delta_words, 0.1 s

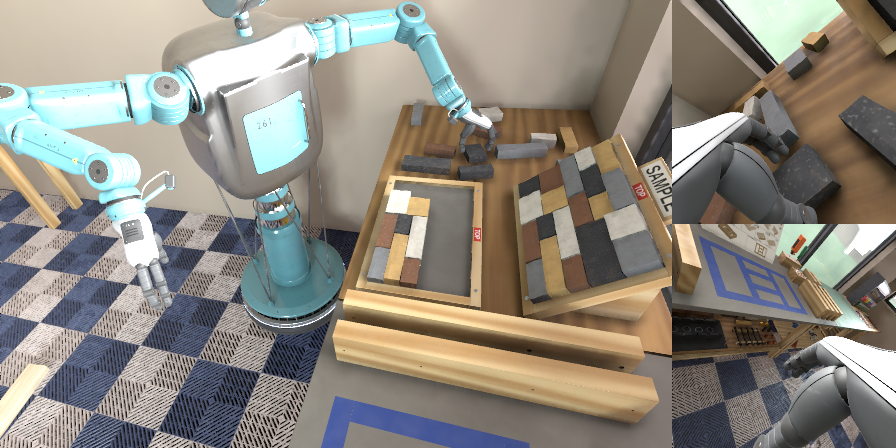R -395 551 487, 0 100 0, 32 0 -95, 96, tips 15 -12 123, 21 106 124, 4 106 125. L 383 691 1083, 0 100 1, -100 0 -2, 66, tips 15 -6 124, 21 -88 125, 4 -87 125. Base. Camera 715, -7 67 74, 100 10 0

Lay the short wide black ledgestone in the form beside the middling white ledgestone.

R right 0 L down 6 close 1t500500500i500500500m500500500 B500500500
